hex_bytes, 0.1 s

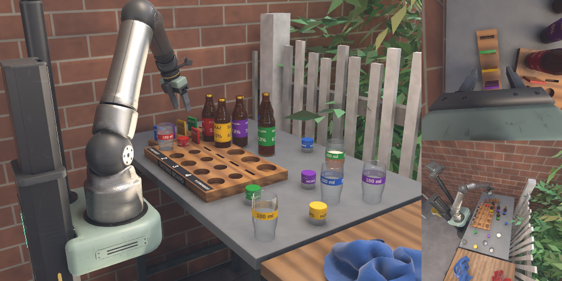R -123 389 1593, 23 95 20, 67 -1 -75, 65. Base. Camera 522, -1 32 95, 100 3 0

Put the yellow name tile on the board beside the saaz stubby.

7EB7E585180080080067C800800800
